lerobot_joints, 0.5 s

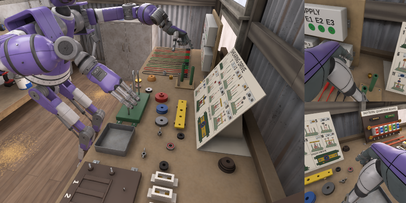R joints 46 89 -12 112 -114 52 -97, 539 -402 202, 38 43 -82, 75 -67 0, 96, tips 15 -12 123, 21 106 124, 4 106 125, -13 107 122. L joints 123 36 -93 82 58 -54 100, 714 108 203, 29 -50 -82, -87 -50 0, 71, tips 15 12 123, 15 -105 124, 6 -43 77, -10 -40 69. Torso joints 404. Base. Camera 720 -895 529, -15 80 -58, 98 18 0
{"right_j1.pos": 46.2, "right_j2.pos": 89.0, "right_j3.pos": -12.0, "right_j4.pos": 111.6, "right_j5.pos": -114.0, "right_j6.pos": 52.4, "right_j7.pos": -96.9, "right_grip.pos": 100, "right_thumb_x.pos": 14.9, "right_thumb_y.pos": -12.1, "right_thumb_z.pos": 123.0, "right_index_x.pos": 21.1, "right_index_y.pos": 105.7, "right_index_z.pos": 124.2, "right_middle_x.pos": 4.0, "right_middle_y.pos": 106.4, "right_middle_z.pos": 125.3, "right_ring_x.pos": -12.5, "right_ring_y.pos": 106.7, "right_ring_z.pos": 121.6, "left_j1.pos": 123.3, "left_j2.pos": 35.6, "left_j3.pos": -92.8, "left_j4.pos": 81.8, "left_j5.pos": 58.2, "left_j6.pos": -54.4, "left_j7.pos": 99.9, "left_grip.pos": 74, "left_thumb_x.pos": 15.2, "left_thumb_y.pos": 12.3, "left_thumb_z.pos": 123.0, "left_index_x.pos": 15.1, "left_index_y.pos": -105.4, "left_index_z.pos": 123.7, "left_middle_x.pos": 6.4, "left_middle_y.pos": -42.8, "left_middle_z.pos": 77.1, "left_ring_x.pos": -9.7, "left_ring_y.pos": -39.7, "left_ring_z.pos": 69.3, "t1.pos": 404.1, "forward.pos": 0.0, "left.pos": 0.0, "turn_left.pos": 0.0}

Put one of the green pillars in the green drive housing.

{"right_j1.pos": 46.2, "right_j2.pos": 88.8, "right_j3.pos": -12.0, "right_j4.pos": 111.6, "right_j5.pos": -114.0, "right_j6.pos": 52.6, "right_j7.pos": -97.0, "right_grip.pos": 100, "right_thumb_x.pos": 14.9, "right_thumb_y.pos": -12.0, "right_thumb_z.pos": 123.1, "right_index_x.pos": 21.1, "right_index_y.pos": 105.6, "right_index_z.pos": 124.3, "right_middle_x.pos": 3.9, "right_middle_y.pos": 106.3, "right_middle_z.pos": 125.3, "right_ring_x.pos": -12.6, "right_ring_y.pos": 106.7, "right_ring_z.pos": 121.6, "left_j1.pos": 121.2, "left_j2.pos": 35.6, "left_j3.pos": -93.0, "left_j4.pos": 82.1, "left_j5.pos": 55.9, "left_j6.pos": -53.2, "left_j7.pos": 101.4, "left_grip.pos": 66, "left_thumb_x.pos": 15.2, "left_thumb_y.pos": 6.3, "left_thumb_z.pos": 125.0, "left_index_x.pos": 15.1, "left_index_y.pos": -93.5, "left_index_z.pos": 125.7, "left_middle_x.pos": 6.1, "left_middle_y.pos": -43.7, "left_middle_z.pos": 74.8, "left_ring_x.pos": -9.8, "left_ring_y.pos": -40.6, "left_ring_z.pos": 65.8, "t1.pos": 404.0, "forward.pos": 0.0, "left.pos": 0.0, "turn_left.pos": 0.0}
